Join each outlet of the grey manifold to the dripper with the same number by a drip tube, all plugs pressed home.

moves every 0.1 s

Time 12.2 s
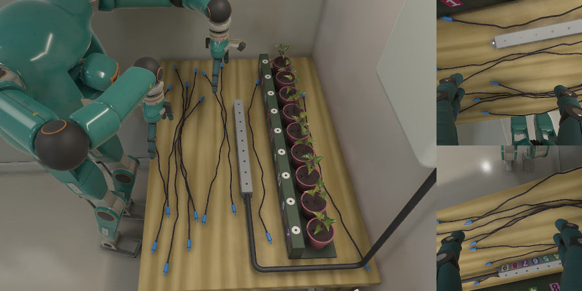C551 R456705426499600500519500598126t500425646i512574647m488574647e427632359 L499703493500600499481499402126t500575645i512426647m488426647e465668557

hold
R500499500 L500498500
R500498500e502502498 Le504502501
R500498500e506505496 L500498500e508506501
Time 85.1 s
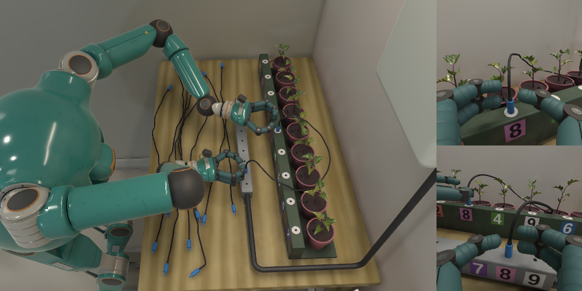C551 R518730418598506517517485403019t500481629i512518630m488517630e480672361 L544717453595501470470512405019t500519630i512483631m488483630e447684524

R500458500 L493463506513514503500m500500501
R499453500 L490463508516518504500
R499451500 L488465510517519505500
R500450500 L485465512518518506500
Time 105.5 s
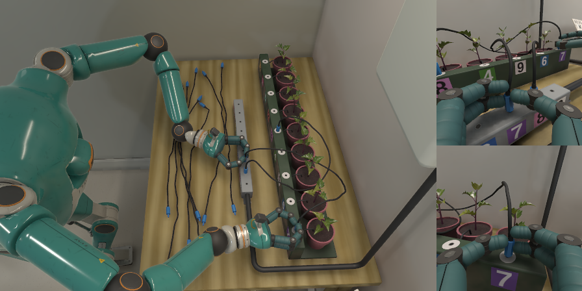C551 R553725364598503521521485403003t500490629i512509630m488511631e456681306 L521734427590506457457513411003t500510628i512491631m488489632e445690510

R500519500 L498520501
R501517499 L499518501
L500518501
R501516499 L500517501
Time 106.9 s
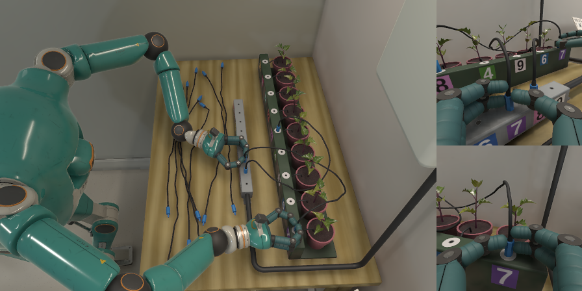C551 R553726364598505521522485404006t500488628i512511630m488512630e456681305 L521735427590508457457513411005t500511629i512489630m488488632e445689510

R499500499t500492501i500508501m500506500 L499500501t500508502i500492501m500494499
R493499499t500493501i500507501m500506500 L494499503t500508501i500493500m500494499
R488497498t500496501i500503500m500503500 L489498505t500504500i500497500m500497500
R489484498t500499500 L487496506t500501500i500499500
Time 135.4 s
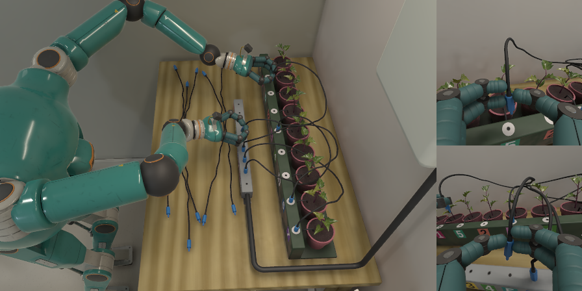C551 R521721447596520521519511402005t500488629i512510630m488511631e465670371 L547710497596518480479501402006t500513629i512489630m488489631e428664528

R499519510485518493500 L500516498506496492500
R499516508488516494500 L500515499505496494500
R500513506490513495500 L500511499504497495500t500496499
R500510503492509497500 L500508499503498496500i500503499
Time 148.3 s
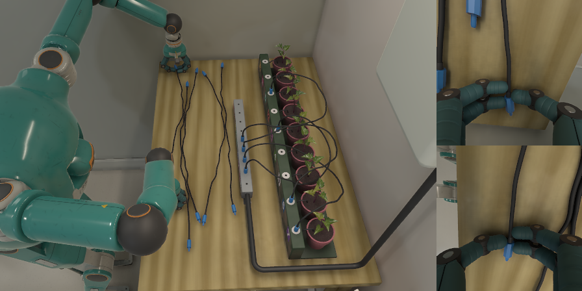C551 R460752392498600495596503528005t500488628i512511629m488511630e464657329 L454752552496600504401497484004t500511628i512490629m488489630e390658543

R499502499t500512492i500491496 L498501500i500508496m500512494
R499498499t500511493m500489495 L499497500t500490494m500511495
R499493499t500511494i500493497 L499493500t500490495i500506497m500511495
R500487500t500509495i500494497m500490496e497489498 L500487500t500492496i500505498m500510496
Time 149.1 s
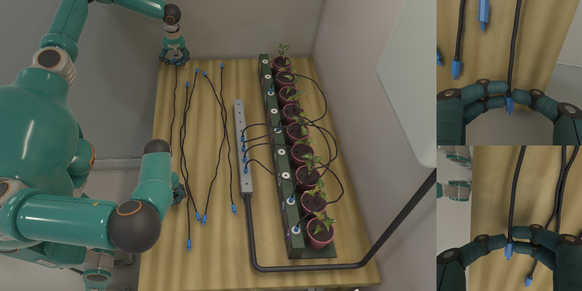C551 R459743391498600495596504528005t500489629i512510630m488511631e462650327 L454742552496600504401497484005t500512629i512491630m488489631e386656544

R500494500 Lt500497499
Rt500503498i500498499m500495498 L500500500
Ri500498499
Rt500503499m500496498 Lt500497499i500501499
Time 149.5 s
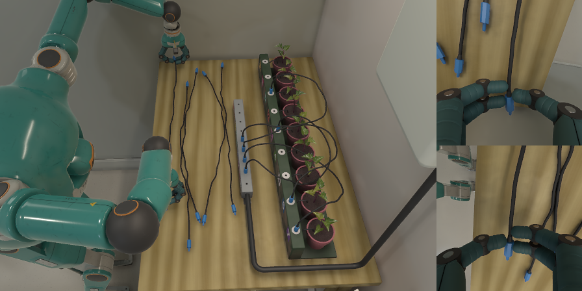C551 R459740391497600495596504528006t500488629i512510630m488511631e461650327 L454740552496600504401496484005t500512629i512490630m488489631e386656544

Lm500504498
hold
hold
hold
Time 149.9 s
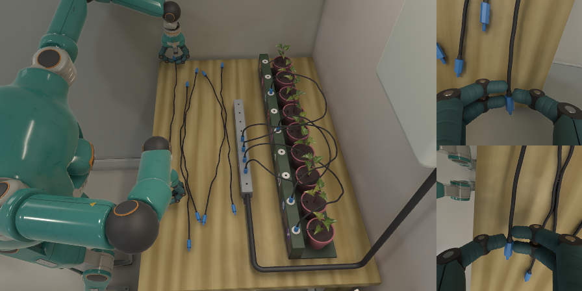C551 R459741391497600495596504528006t500488630i512510630m488511631e461650327 L454740552496600504401496484006t500512629i512490630m488489631e386656544

hold
Ri500499499
Rt500503498
hold
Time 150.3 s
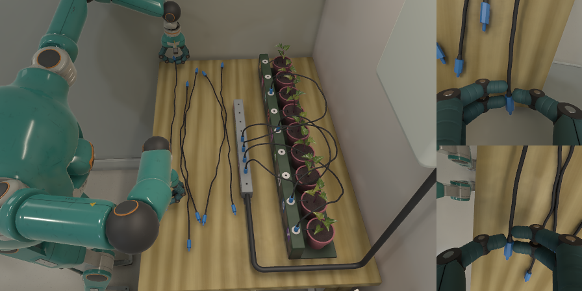C551 R459741391497600495596504528006t500488630i512511630m488511631e461650327 L454740552496600504401496484006t500512629i512490630m488489631e386656544

hold
R507492500504503502500 L505495500499498500500
R515483500508506505500i500498499 L510488500499496500500
R523476499512508508500 L516482500499493499500
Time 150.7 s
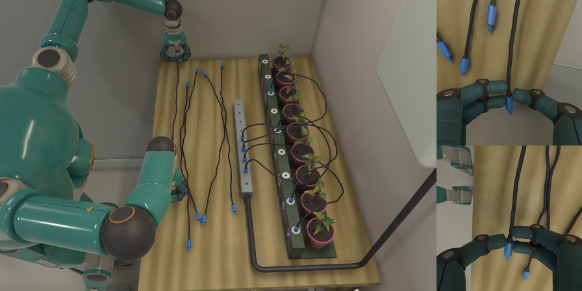C551 R462737392494600501597506524006t500488629i512511630m488511631e460650322 L456737552496600503402496481006t500512629i512490630m488489631e387656543

R529470500515510509500 L519479500499491499500
R533464501518512510500 L522475500498490499500
R535462502519513512500e490505478 L524472499498489499500
R535462503519514512500 L525471498498488499500e519494494
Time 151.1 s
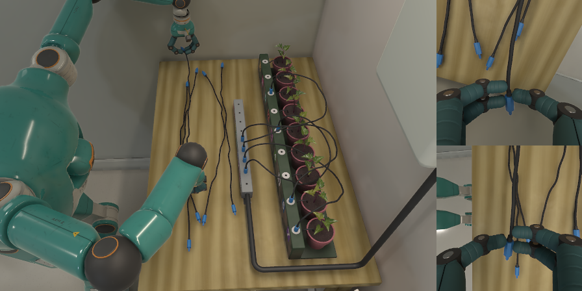C551 R474724392483595524598515512006t500488629i512511630m488511631e455652310 L464728551497600500405497469006t500512629i512490630m488489631e393656542

R535463504519515511500t500504498i500497499m500495498 L525471497498488498500
R535463505519515510500 L525470496498488497500
R535464506519515510500 L525471495498488498500
R535464508520515510500t500505497m500495497 L525469493497488497500
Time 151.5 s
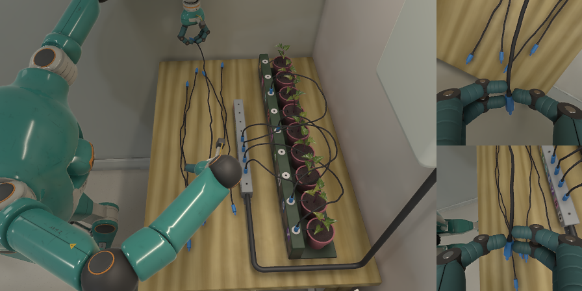C551 R492705395477578558595532495006t500488629i512511630m488511631e454655307 L476713549501600496413499450006t500512629i512490630m488489631e402653539

R535466510520515510500i500497498 L525469491496487496500
R535467511519515509500t500506497i500496498m500494497 L526468489496487495500
R535467513519516509500e505509505 L527467486496487495500
R535469514519517509500e505508506 L526467482495488494500e514488489
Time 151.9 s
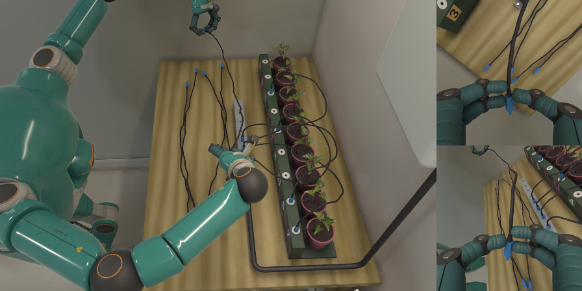C551 R508689401484554583586548485005t500488629i512510630m488511631e456660309 L488699544509599491425500434006t500512629i512490630m488489631e410650535

R536471516519517507500e505510506 L526467478493488492500
R537474519519518505500e507512508 L527466472491488489500
R538481521518519505500e507514509 L528470466490489487500
R537486522517519502500e507515509 L527473459488492484500
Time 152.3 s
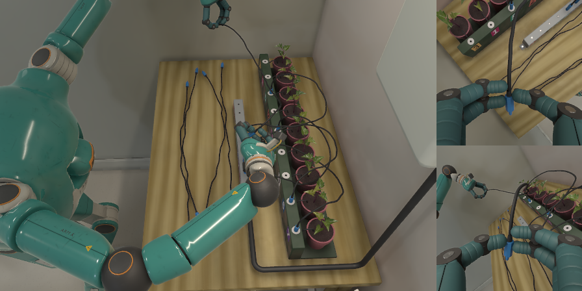C551 R525678409505528596576561478005t500488629i512510630m488511631e459665312 L500684532526595481438502421006t500512629i512490630m488489631e413646532

R535494522514519500500e506515509 L524479453485494482500
R531505522509520498500 L521488450483497481500
R527510522505520495500t500505497 L519496448482499480500t500496498i500502499m500505498
R523519520501520493500 L516507448482500480500i500503499
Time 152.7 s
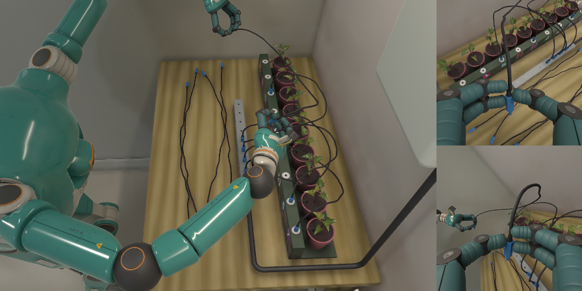C551 R540678418533513593570563466005t500488629i512510630m488511631e462671317 L510678509551577463443498418006t500512629i512490630m488489631e407648536

R518525518497520492500 L513516448482501480500t500495497i500503498m500506497
R514529516493521491500 L511525450483501481500i500504498
R511530515490522490500 L509531452484500482500t500494497m500507497
R508530513488522490500e506471530 L507535458487499483500
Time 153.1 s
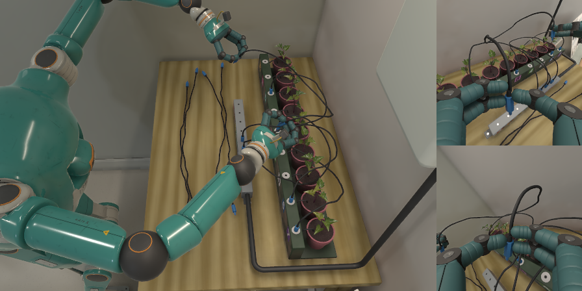C551 R547690425562515577563549440005t500488629i512510630m488511631e464668323 L516686486569548446441493419005t500512629i512490630m488489631e404654539

R507530510487521491500e506474537 L506538464490497485500
R506530507486521491500 L505540469493495487500
R504529506485521491500 L503541472495493488500t500496498i500503499m500506497
R503526507484521491500 L502539475497492488500t500498499i500501500m500504498e519527496
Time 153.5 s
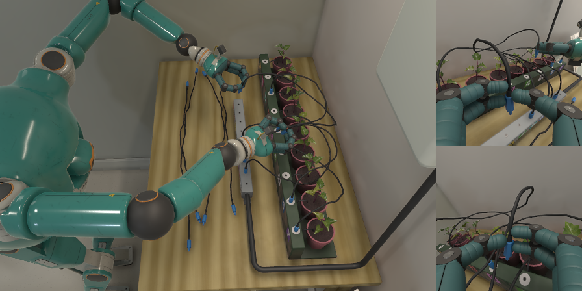C551 R550703428584518551546526415005t500488629i512510630m488511631e467659341 L519703472580527447446495416005t500511629i512490630m488489632e409666539

R502525506484520492500 L501538477499491489500
R501523506485519492500 L501536480500490489500
R501521505485518492500 L501535483502489490500
R500518504487516494500 L501530488503490492500
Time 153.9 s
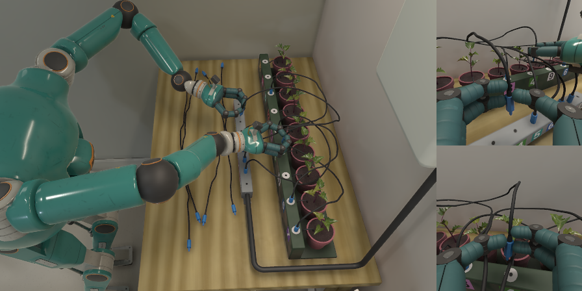C551 R551713430597515521521499402005t500488629i512510630m488511631e466663362 L519719463590513459458503409005t500512629i512490631m488489632e420677535

R499515504490513495500 L501525491503491494500
R500511503492509496500t500504498i500497499m500495498 L500518494502493495500
R500508502494506497500t500503498i500499499m500496498 L500513495502495496500
R500503501497504499500t500502499m500497498 L500507498
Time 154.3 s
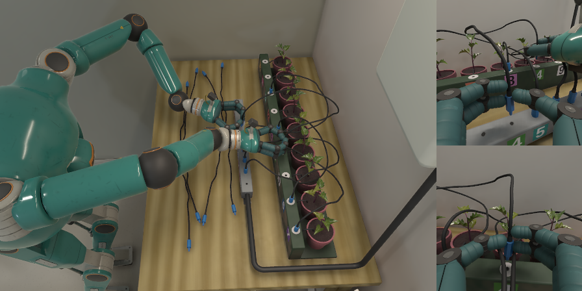C551 R551718431599510505506486401005t500488629i512510630m488511631e464670373 L520727460595507469469509405005t500512629i512490631m488489632e426686531

Ri500499499
Rt500503499m500496498
Ri500498499
hold
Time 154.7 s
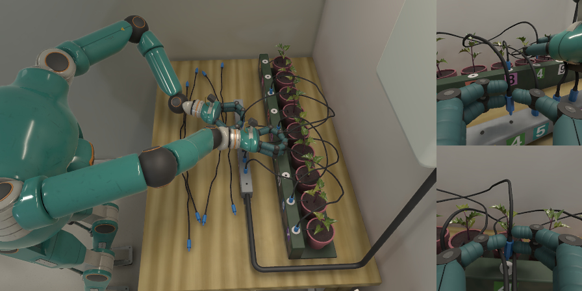C551 R551718431599511503505485401006t500488630i512511630m488511631e464670374 L520728460595507470469509405005t500512629i512490631m488489632e426686530

R499501499500500498500 L500501499
R497504498501500494500 L499505499501500499500
R496507499501500493500 L499509499502500498500
R498508500501500495500t500504498 L499510500
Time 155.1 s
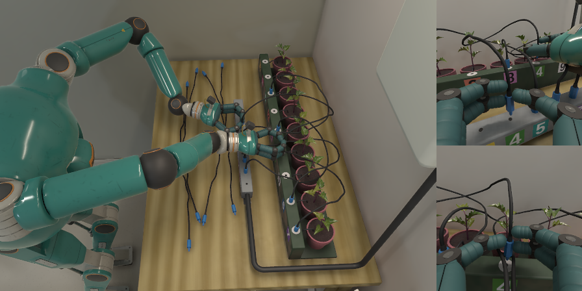C551 R550720430600504503504486401006t500488630i512511630m488511631e464673375 L519730460595506470469511405005t500512629i512490631m488489632e426688530

R500508500i500497499m500495498 L500508501
R501508500t500505497 L501506500
R501506501t500507496i500495498m500493497 L502505499t500496498i500502498
R501506501t500511493i500492495m500489494 L503504499t500494497i500504497m500507496
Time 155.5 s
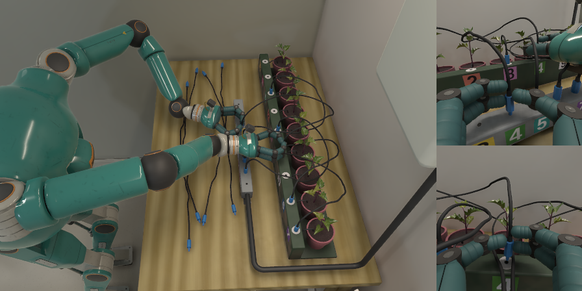C551 R551722430600503503503486401005t500488629i512510630m488511631e464676375 L520732460595505470470512405005t500512629i512490631m488489632e427690529

R501507501t500516489i500488492m500485491 L502505499t500492495i500506496m500509495
R499510501t500516489i500488492 L500509500t500490494i500508495m500510494
R497511501 L498511501t500489494i500509495m500511494
R497511500m500484491 L498509501t500488493i500510494m500513493
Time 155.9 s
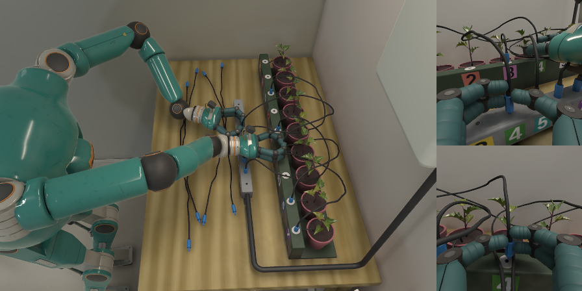C551 R551723430600502503503486401003t500490629i512509629m488511631e464677376 L520734460595504470470512405004t500511628i512491630m488489631e427691529

Lt500487492i500511494m500514492
Ri500489494 Lt500485490i500512493m500516491
R498510501
L500508501
